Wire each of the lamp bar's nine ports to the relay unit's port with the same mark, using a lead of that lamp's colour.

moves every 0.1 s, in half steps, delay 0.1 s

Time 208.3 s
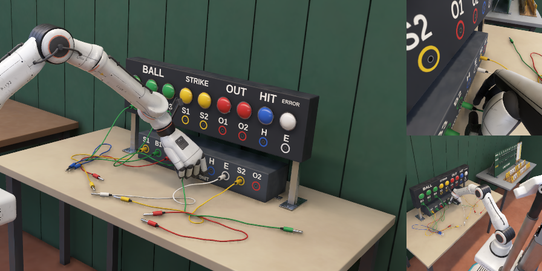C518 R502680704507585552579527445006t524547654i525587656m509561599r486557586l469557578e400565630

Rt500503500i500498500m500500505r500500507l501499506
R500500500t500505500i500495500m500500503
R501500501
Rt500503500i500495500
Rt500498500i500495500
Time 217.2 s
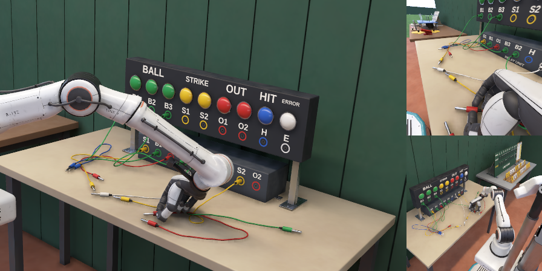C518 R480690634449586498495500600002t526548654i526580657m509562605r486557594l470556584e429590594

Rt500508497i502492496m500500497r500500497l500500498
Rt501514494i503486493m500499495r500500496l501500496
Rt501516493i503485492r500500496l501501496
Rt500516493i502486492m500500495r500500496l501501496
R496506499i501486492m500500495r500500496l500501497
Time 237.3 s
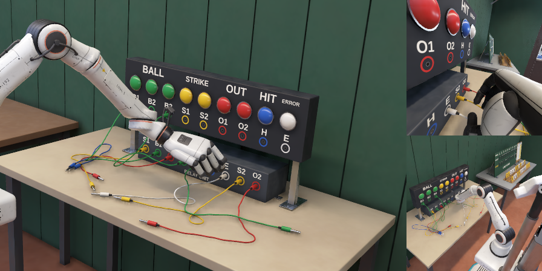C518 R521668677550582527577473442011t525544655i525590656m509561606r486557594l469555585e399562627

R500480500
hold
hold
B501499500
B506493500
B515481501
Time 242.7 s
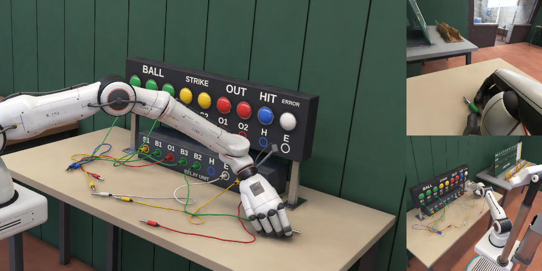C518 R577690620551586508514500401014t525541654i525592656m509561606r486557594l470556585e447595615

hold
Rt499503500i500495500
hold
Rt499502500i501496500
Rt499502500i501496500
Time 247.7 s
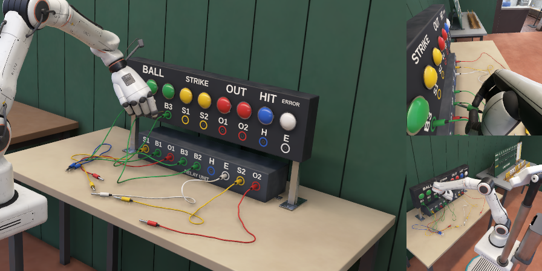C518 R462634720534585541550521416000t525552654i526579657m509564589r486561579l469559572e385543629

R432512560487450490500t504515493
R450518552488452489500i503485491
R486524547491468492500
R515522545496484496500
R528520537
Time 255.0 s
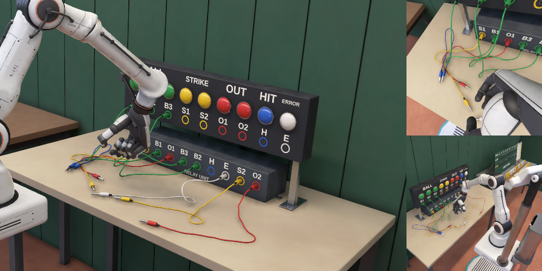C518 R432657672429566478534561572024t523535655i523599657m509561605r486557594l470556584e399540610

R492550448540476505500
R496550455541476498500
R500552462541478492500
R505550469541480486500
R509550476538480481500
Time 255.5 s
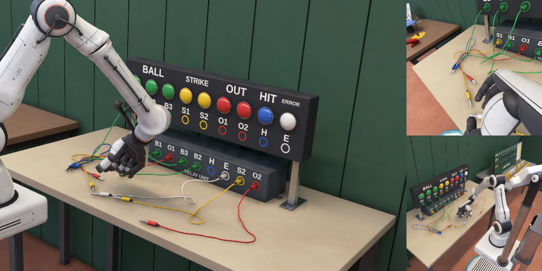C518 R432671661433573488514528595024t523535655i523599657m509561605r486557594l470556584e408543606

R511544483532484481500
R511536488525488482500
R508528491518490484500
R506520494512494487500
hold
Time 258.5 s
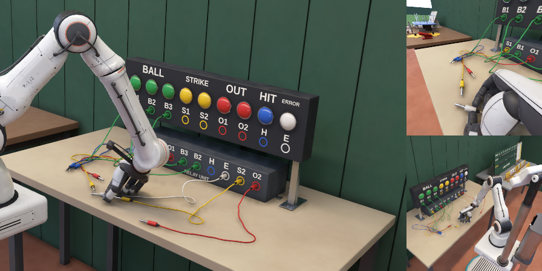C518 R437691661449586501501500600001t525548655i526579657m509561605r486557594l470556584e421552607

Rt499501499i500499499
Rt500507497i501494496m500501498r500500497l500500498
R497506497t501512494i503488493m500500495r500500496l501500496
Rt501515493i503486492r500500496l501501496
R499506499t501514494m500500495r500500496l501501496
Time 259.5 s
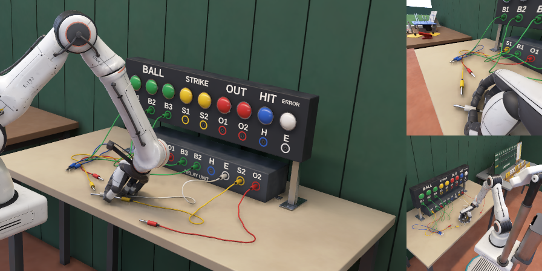C518 R436690661449586500501500600000t525550654i530577656m509562594r486558584l470558575e421552607

R500456497497502503500t501514494i498488493m500501496r499501497l500501497
R507444493492508509500t501510495i497492495m500501497r499501497
R517440483481520515500t502507497i498493496m500502498r499502498l500501498
R529444472469530518500t503509496i502492495m500502498l500501499
R547446468465536516500t503511495i502490494m500501499r500502499
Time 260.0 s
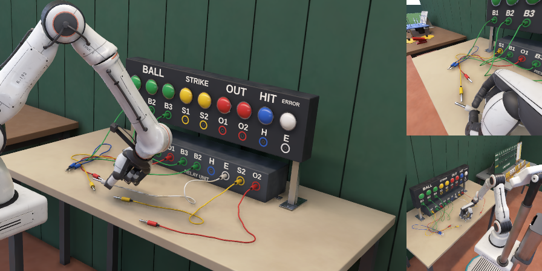C518 R438677658442582498512511599000t524550654i526577657m509563589r486560580l469559572e415546604

R564450467463538509500t502512494i502489493
R580454468462540502500t502514493i502487492
R590458472463540495500t502515493i503486492
R600462476466542490500
R604464478467542485500
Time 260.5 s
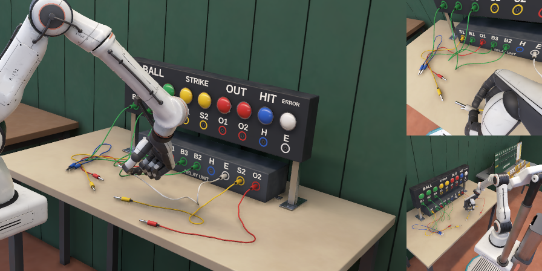C518 R461663649438578496550544575000t525550654i527577657m509564589r486561579l469560572e408541599

R607466480470544482500i502486491
R610466483474546478500
R610468486478546477500
R610470486480546475500
R609472487484546474500
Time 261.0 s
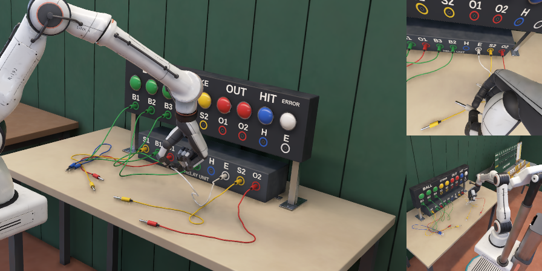C518 R488655645449586501580547539000t525550654i526577657m509564589r486561579l469560572e407541599

R610470489488548472500
R607468489492548470500
R607470492496548469500
R606472493499546469500
R605474495503546467500
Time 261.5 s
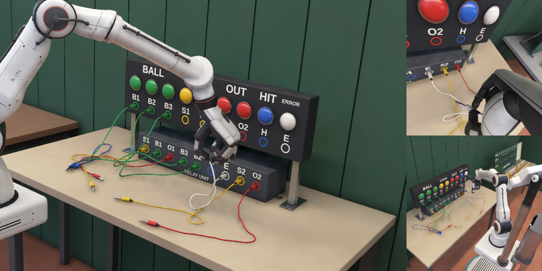C518 R519647642474596513596527494000t525550654i526577657m509564589r486561579l469560572e410543600

R600474496508544469500
R593476498512542470500
R589480502515540470500
R582484506518538470500
R575490511521536473500
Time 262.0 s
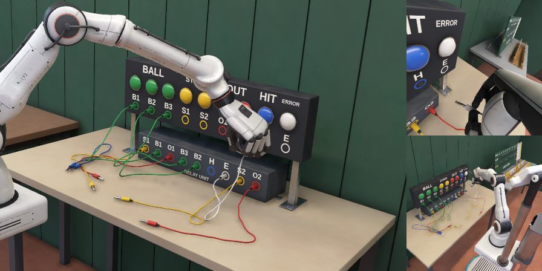C518 R547640642508596528590505457000t525550654i526577657m509564589r486561579l469560572e416547603

R565496515523532475500
R556506525518524481500
R546514538511514488500
R535518542506506494500
R525518535
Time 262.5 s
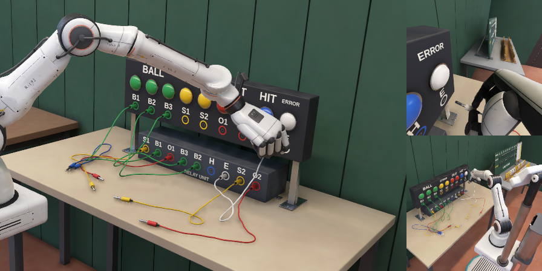C518 R565641650529588538579501438000t525550654i526577657m509564589r486561579l469560572e425556608

R516512524
Rt503511495i502490494
Rt502506498i501494497m500500499r499501499
hold
Rt502506497m501500500r500501500
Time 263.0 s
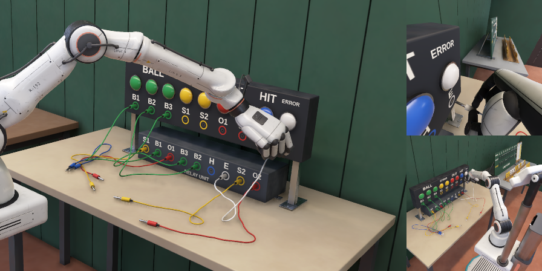C518 R567642653530587539579500438000t525550654i526577657m509564588r485561579l469560572e427559610

Rm500500501
hold
R503500500496494502500
R507500501490486504500
R509500503493488504500
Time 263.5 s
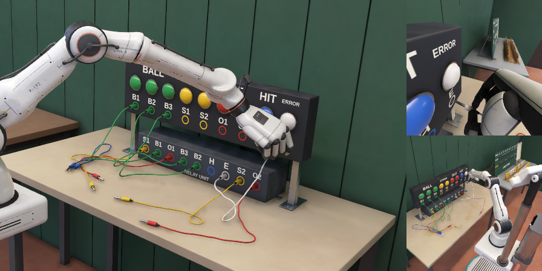C518 R568642653528589537581500441000t526550654i526577657m509564589r486562579l469560572e428559610

R506500506
R504500510
R506498511
R509494511
R509490511
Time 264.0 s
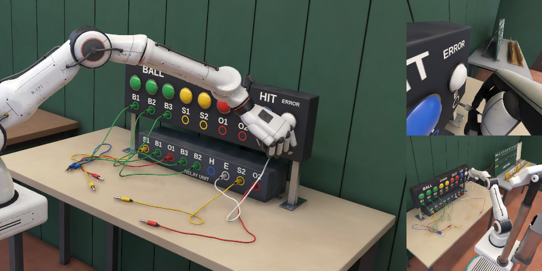C518 R570642656525590536583500444000t526550654i526577657m509564589r486562579l469560572e431563611

R503490508
R500494503
hold
Rt501508497i502493496
Rt501510496i502491495
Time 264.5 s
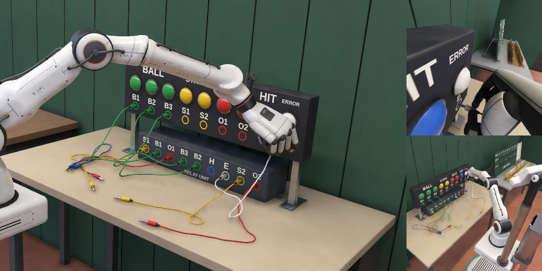C518 R571641657525590536583500444000t526550654i526577657m509564589r486562579l469560572e431563611

Rt501511495i502490494
Rt501512494i502488493
R502500504t502519490i503482488m500500501r500499501l501499501
R506502508t503525486i505477484
R509504514499500499500t503526486i504476483r499500500
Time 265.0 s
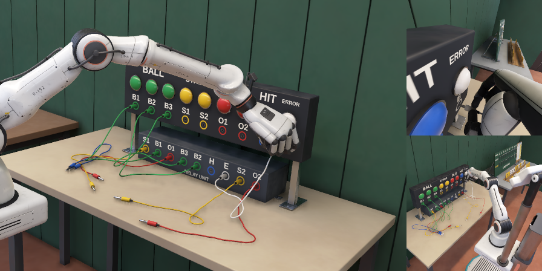C518 R572641657525590536583500444000t526550655i528578657m509564589r486561580l469559572e431564611

R512502520t504527485i505474483
R512502520m500500499
R512500520
R512502517
R512502520t504528485i506475482
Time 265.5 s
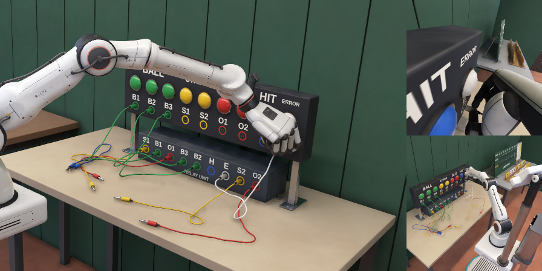C518 R574641660525590536582499443000t524550655i526577657m509564589r485561580l469559573e434568613

R512502517
R509502514
hold
hold
R510502512
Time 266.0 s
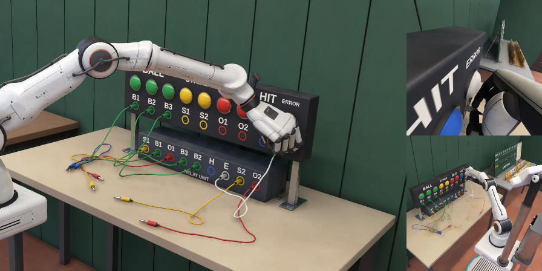C518 R575641661525590536582499443000t522550654i526577657m509564589r485561580l469559573e435569614

hold
R510502515
hold
R510502512
hold
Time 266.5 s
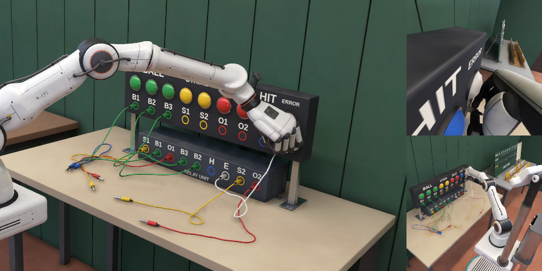C518 R575641662525590536582499443000t520550654i526577657m509564589r485561580l469559573e435570615

hold
R504500507500498500500t506521490i504480487
R502500504t502507497i501493496
R500500500t500499500i500501500
R499500499t500498500
Rt500498500i500502500
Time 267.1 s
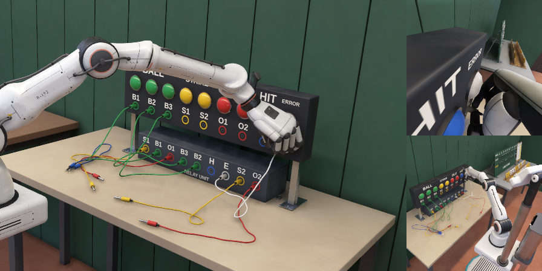C518 R575641662525590536583499444001t520549654i526578657m509564589r485561580l469559573e435569615

R496500496t500497500i500503500
R487490485t501494500i499508499m500499503r500499502l500499502
R479476472t502491500i498512499m500499508r500498506l501498505
R469458460t503495500m500499508r500498505l500499504
R459448461t503500500i499504500m500500509r501496506l501498507
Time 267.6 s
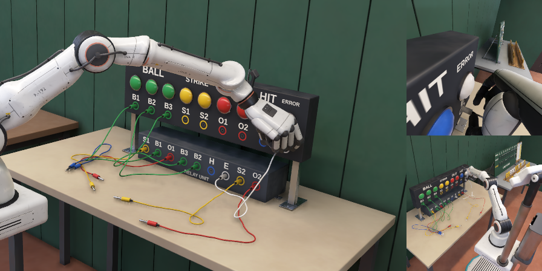C518 R571636657525590536583499444015t522540654i525590657m509563596r485559585l469557577e430562611

R436454495502508504500m500500508r501497505
R412472538502514510500m500500503r500498505l501499505
R400486568502514510500m500500503
R401490575500510508500m500500503r500500502l501500502
R402492577502508510500r500501502l501500502
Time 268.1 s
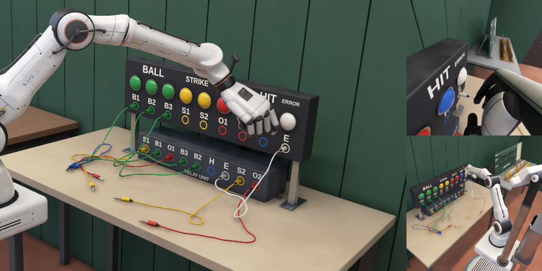C518 R549628666525590536577504436013t524542654i524591657m509562604r486556591l469556583e416550613

R402492577502506510500m500500502r500501502
R403494576502504510500r500501502
R403494576500502508500
R402494577502502507500
R402494577502500507500
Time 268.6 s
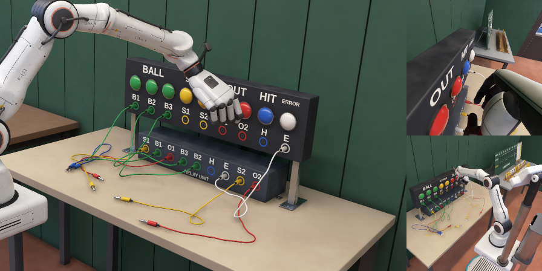C518 R522626687521591536573510433013t524542654i524591657m509562605r486557594l470556585e404545617

R402496577
R403496576502496504500
R399496578500494503500
R400498576500494503500
R401498575499492501500
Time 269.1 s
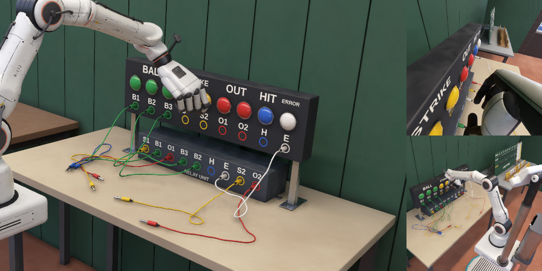C518 R498625705519591537575511434013t524542654i524591657m509562605r486557594l470556585e396542621

R400500576499492501500
R401500575499490501500
R400502576500488500500
R401502572500488497500
R400504573500486497500
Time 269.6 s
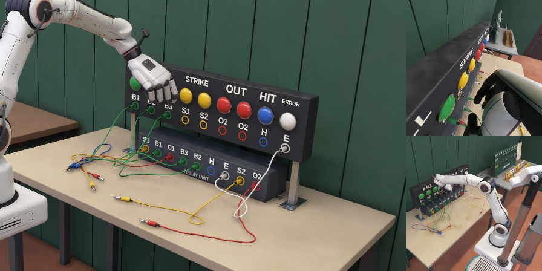C518 R471624725517591537580510440013t524542654i524591657m509562605r486557594l470556585e387542627

R400506573500484497500
R401510569500484497500
R401514569498484496500
R403516570500482494500
R403522570500480494500
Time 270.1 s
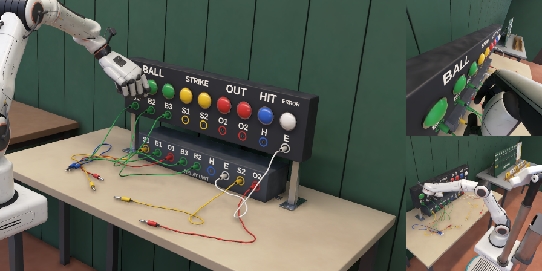C518 R444627745516591538588505452013t524542654i524591657m509562605r486557594l470556585e379545634

R407530569500480494500
R410542569500478494500
R417552567500478494500
R427566566501480496500
R439580561503480497500
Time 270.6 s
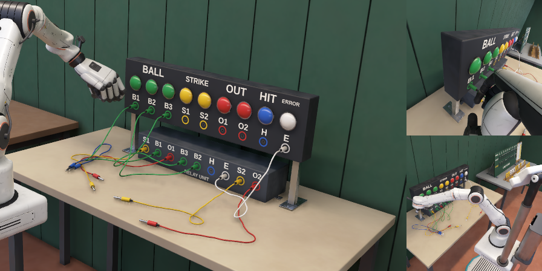C518 R419638765515591539595498469013t524542654i524591657m509562605r486557594l470556585e371552645

R453596552501482499500
R464606546501486501500
R477610542502488504500
R485608536502490504500
R492596526503492503500
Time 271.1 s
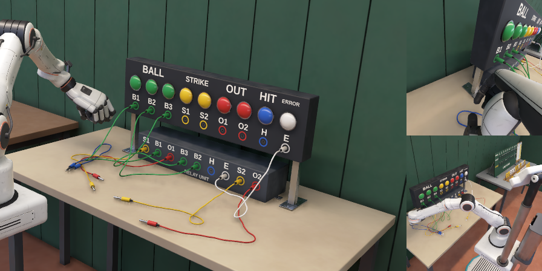C518 R407665779509591540598498482013t524542654i524591657m509562605r486557594l470556585e367567658

R493578519503492503500
R499556513503494503500
R502540507
R503520503
R501506499501500501500
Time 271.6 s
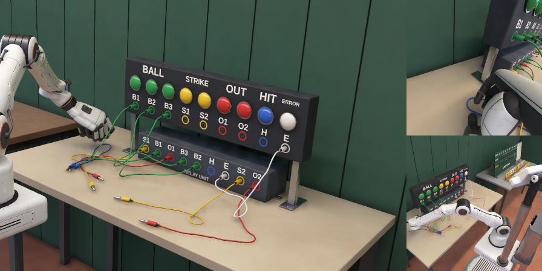C518 R406682784506591542599499487013t524542654i524591657m509562605r486557594l470556585e367578665

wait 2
R501498499
hold
R501498499
R503498497
hold
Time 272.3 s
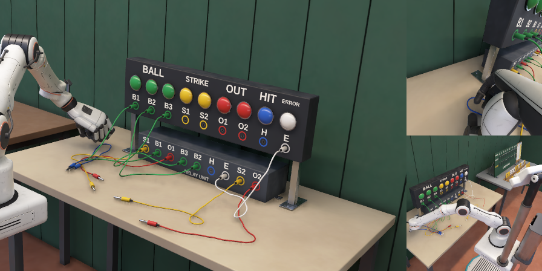C518 R406682784506591542599500487013t524542654i524591657m509562605r486557594l470556585e367578665

hold
hold
R511508497500498500500t501504501i501496500
R521520495t501506498i501494497m500500498r500500498l500500498
R517528497t500501500i500498500m499500500r499500500l500499500
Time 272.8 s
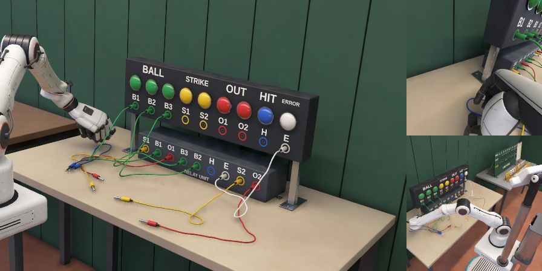C518 R408684783505591542599500488010t524544655i525589657m509562605r486557594l470556585e368578665

R506526500t500501499i500497499l500499500
R501524499t501508497i502490496m500500497r500501497l501500498
R501522496t500499500i500500501m500500501r500501500l501500500
R500516497t500505499i500495499m500500499r500500499l501501499
R501510499t499496503i498505503m500500503r500500502l500500502
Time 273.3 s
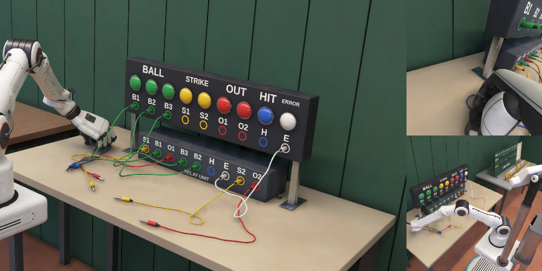C518 R409691783505591542599500488002t525549652i526583655m509562604r486557592l470555584e369582667

Ri499504502l500500501
R500506497i499506502
Rt499495503i499505502
hold
Rt500500502i500500501
R500510497t499504501i500497501
Ri500496501
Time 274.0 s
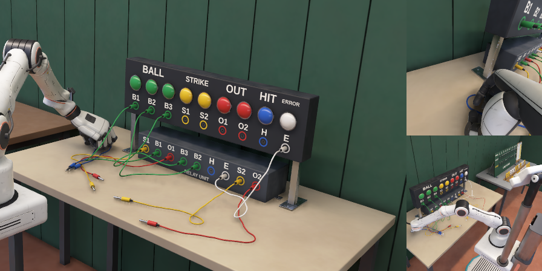C518 R409690783505590542599500488003t525549654i525586656m509562606r486557594l470555585e369582667

Ri500496501
Rt499503501i500495501
Ri500495500
Rt500503500i501495500
Rt499503500i500495500
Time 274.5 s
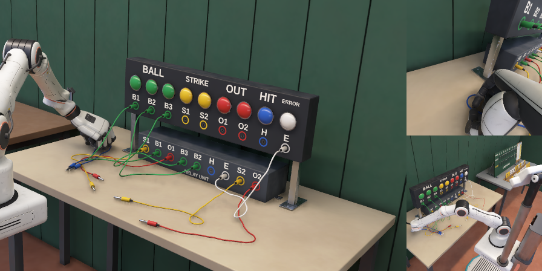C518 R409690784505590542599500488000t525554654i526579657m509561606r486557594l470555585e369582667

Ri500496500
Rt499503501
hold
R503500497t499503501i501496500
R503488497t499504500
R501472499t499504500i501495499
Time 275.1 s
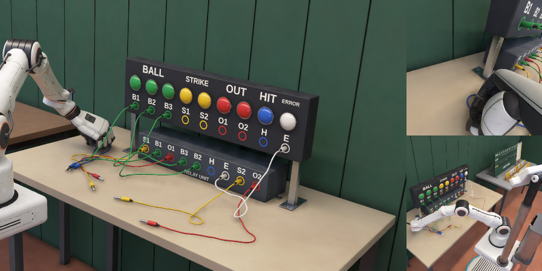C518 R409690783505591542599500488000t525557655i527575658m509561606r486557594l470555585e369582667

R500456500t499506499
R499444501t499504498i500496497m500500499l500500499
R499436501t500507496i501492495m500500496r500500496l501501497
R496432502t501509494i502490493m500499495l501501496
R494432500500498500500m500500495r500500496l501501496
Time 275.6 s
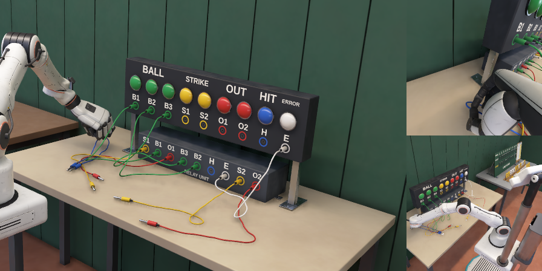C518 R409676784505591542599500488000t525558656i526575658m509562603r486557591l470556583e369574663

R494434500i502490494m500500495r500500496l501501496
R494434500500498500500m500500495r500500496
R493432502500496500500m500500496r500501496l500501497
R493432499500496500500m500500496r500501496l500501497
R494434497500496500500m500500496r500501496l500501497
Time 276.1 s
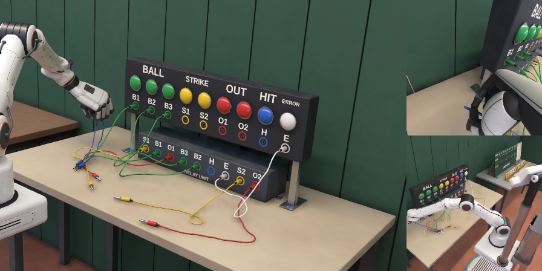C518 R407659784504591542600500490000t525558656i526575658m509561596r486558586l470557577e368568659

R494434494m500500496r500501496l500501497
R493434493500498500500m500501497l500501497
R491434492500496500500m500501497r499502498
R490434490500496500500m500502498
R490434490500496500500r499502499
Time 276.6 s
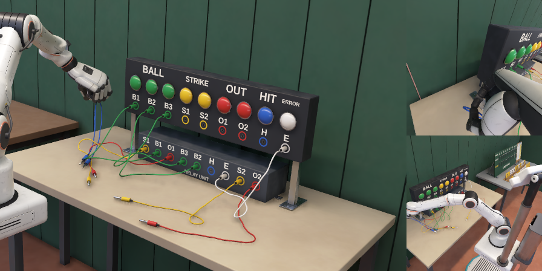C518 R405641783503591542600500493000t525558656i526575658m509562590r486559580l469559573e368560653

R490436488500496500500
R491436486500494500500
R491434486
R491434486499496501500
R491434486499494501500
